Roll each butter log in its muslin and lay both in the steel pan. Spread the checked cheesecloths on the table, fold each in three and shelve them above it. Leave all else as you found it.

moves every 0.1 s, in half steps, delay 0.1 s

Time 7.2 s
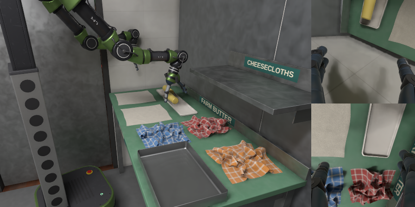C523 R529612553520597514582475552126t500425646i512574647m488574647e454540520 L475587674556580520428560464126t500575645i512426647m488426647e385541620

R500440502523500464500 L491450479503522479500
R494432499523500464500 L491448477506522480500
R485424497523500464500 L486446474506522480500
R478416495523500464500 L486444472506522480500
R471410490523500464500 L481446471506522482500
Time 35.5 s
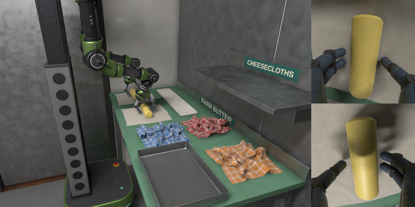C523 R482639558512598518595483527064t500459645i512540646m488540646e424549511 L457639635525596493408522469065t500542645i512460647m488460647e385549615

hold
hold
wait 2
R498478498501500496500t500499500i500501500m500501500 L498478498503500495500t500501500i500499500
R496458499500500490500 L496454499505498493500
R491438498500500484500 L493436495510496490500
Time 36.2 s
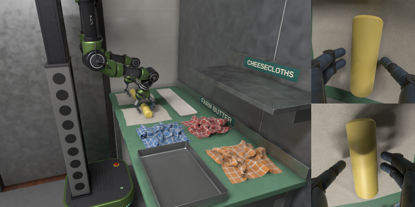C523 R482637558513597518595482527065t500458645i512541646m488540646e423549511 L457637635526596494408523469066t500542645i512459647m488459647e385549615

R488436494500498480500t500501500i500499500m500499500 L490432492510494490500t500499500i500501500
R482450486498498484500t500504500i500497500m500497500 L485448477509496494500t500496500i500503500m500503500
R478470476t500503500 L481468459506498499500
R474486465495500497500 L475486434503500503500
R467492454t500506499i500495500m500495500 L470492412503500505500t500494500i500505500m500505500
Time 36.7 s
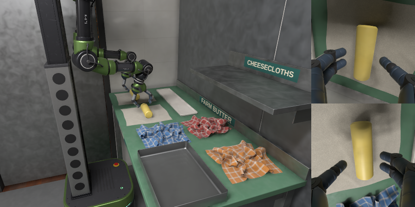C523 R479627555523596518592472527061t500461645i512539646m488539646e414548504 L455627631531595501410529468061t500539645i512461647m488461647e375547612

R461494445496500499500t500505500 L466494393501500506500t500495500i500505500m500505500
R455496438496500499500t500505500i500495500m500495500 L465494383501500506500t500495500i500505500m500505500
R457496438t500504500i500495500m500495500 L467496380501502506500t500496500i500505500m500505500
R460498441494500499500t500501500i500499500m500499500 L472498385500502508500t500498500i500502500m500502500
R464504449493500506500t500505500i500496500m500496500 L480504394498502511500t500494499i500504499m500504499
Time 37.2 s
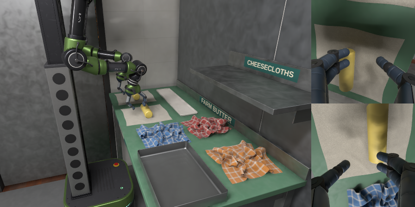C523 R471625543524596515592473528048t500467645i512533646m488533646e403545499 L448625608526596503409526469048t500533645i512467647m488468647e367545619

R469512454490500512500i500495500m500495500 L488512400497500515500t500495500i500505500m500505500
R472520459489500517500 L495522403498500517500
R474530459488500519500t500504500i500495500m500495500 L499530404496500519500t500497500i500504500m500504500
R475538461488500519500t500501500i500499500m500499500 L503538405497500521500t500499500i500501500m500501500
R475544463488500519500t500505499i500497499m500497499 L506544408496500519500t500495499i500503499m500503499
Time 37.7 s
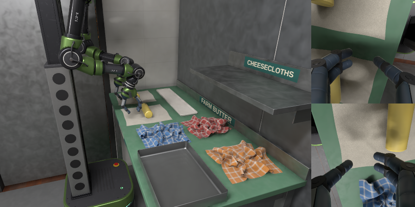C523 R465629533515599508594484530037t500472645i512527646m488527646e399544500 L446629587516599503406516469037t500527645i512473646m488473646e376547624

R478540468489500515500t500501500i500499500m500499500 L509540420498500517500t500499500i500501500m500501500
R482532475492498512500t500504500i500497500m500497500 L507534439497500513500t500496500i500503500m500503500
R489520486495500507500t500500501i500498501m500498501 L504520462t500500501
Rt500503500i500498500m500498500 Lt500498500
Rt500499500i500501500m500501500 Lt500501500
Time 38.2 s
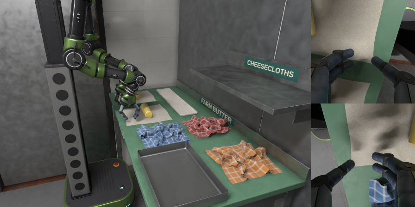C523 R461637528505600502595494531032t500475645i512524646m488524646e401545503 L447637573506600502405506469031t500524645i512475646m488476646e391549619

Ri500499500m500499500 Lt500501500
Ri500500501m500500501
hold
R500502500 L500502500
R500506500i500500499m500500499 L500506502500502502500
R500512500498500502500i500500499m500500499 L502512502
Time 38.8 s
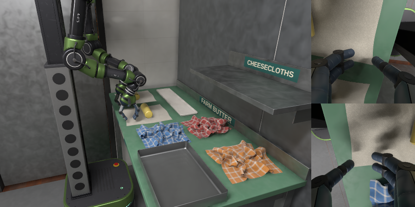C523 R461637528505600502595495531032t500475645i512524647m488524647e402545503 L447637573505600501405506469032t500525645i512476646m488476646e391549618

R500518500499500504500 L504518501499500504500
R500522500497500505500 L504522501497500505500
R500526500497500505500 L505526503497500507500
R500524502499500504500 L503524503
R500520502499500504500 L504520501499500504500
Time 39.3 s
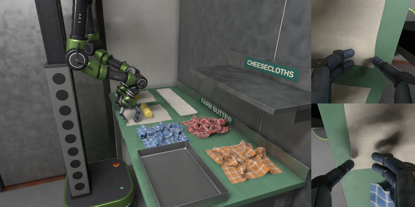C523 R461641528502600500595498531032t500475645i512524646m488524646e405546504 L448641573502600500405502469032t500525645i512476646m488476646e394549617

R500512502 L502512500
L500506500
Rt500502500i500499500m500499500
Rt500505499i500496500m500497500
Rt500509498i500494499m500494499
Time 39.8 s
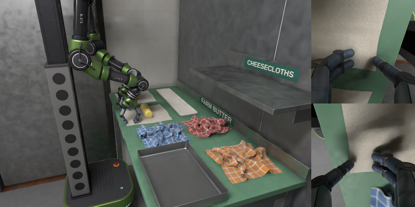C523 R461643528500600500595500531032t500474645i512524646m488524646e407547505 L448643573500600500405500469031t500525645i512476646m488476646e397549615

Ri500494499m500494499 Lt500501501i500500501m500500501
Rt500504499
Ri500498500
Rt500499501i500500501m500500501
Rt500498501 Lt500499500i500501500m500501500
